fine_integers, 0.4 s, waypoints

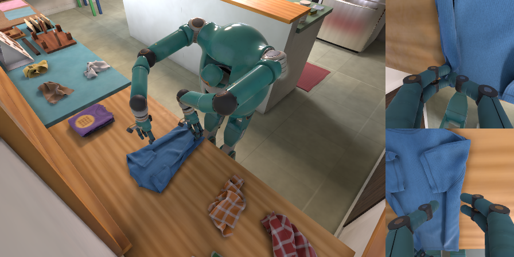R 549 -55 882, 0 1 -100, 1 -100 -1, 36, tips 0 -27 145, 12 26 147, -12 26 147. L 324 68 824, 0 39 -92, -1 -92 -39, 0, tips 0 5 142, 12 -7 145, -12 -6 144. Base. Camera 885 624 1761, -46 -48 -74, -72 69 0
54855,-5541,88152,-31316,-154,41,3574,0,-2701,14518,1152,2565,14665,-1152,2600,14671,32378,6753,82359,-27397,131,2,0,0,499,14167,1152,-723,14491,-1151,-642,14413,0,0,0

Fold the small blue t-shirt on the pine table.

54859,-5516,88134,-31311,-153,47,3575,0,-2637,14512,1151,2569,14660,-1151,2551,14663,32182,5604,81561,-26800,138,22,0,0,-1487,12952,1151,1144,13540,-1152,1048,13514,-3,1,0
